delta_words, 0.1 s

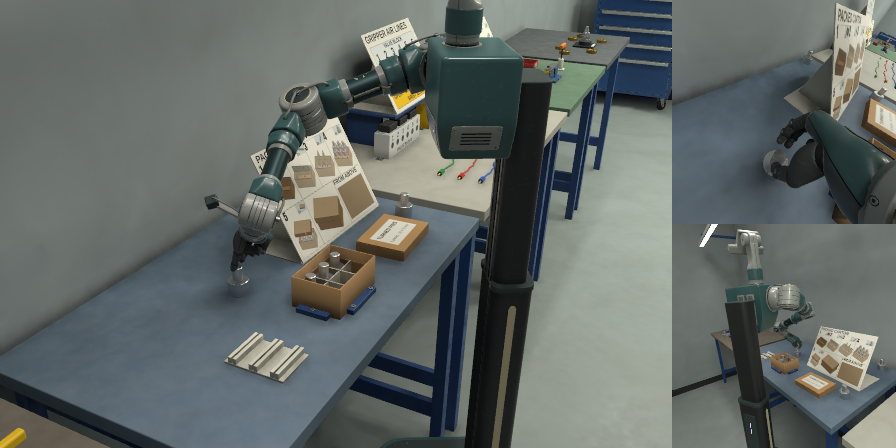R -227 792 1455, -35 93 6, 14 -1 99, 30, tips 15 25 124, 24 69 125, 6 71 125, -10 40 66, -21 39 59. Base. Camera 878, 0 43 90, 100 0 0

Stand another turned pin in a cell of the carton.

R right 2 down 16 tipnear 1 close 3t500501500i500498500m500499500r500500500l499500500 B500500500
